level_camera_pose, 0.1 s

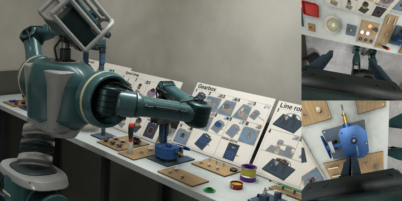R 78 541 1851, 0 100 2, -75 1 -66, 4. L -231 285 2043, 0 100 0, 64 0 -76, 110. Base. Camera 1416, 1 20 98, 100 -5 0
R519635713500600502425501434004 L442571761500600500564500424110 B500500500

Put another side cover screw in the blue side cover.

R519636713500600501425501434000
